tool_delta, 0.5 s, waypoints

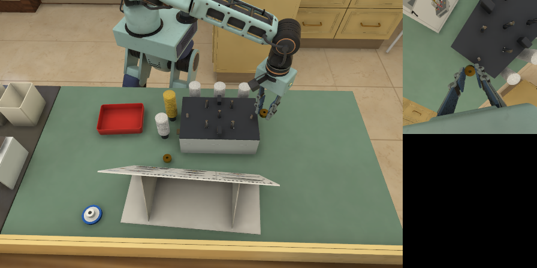R 201 715 569, 0 100 0, -77 0 64, 27. Camera 858, 0 83 56, 100 0 0

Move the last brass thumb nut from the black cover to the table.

R501462541500500621489
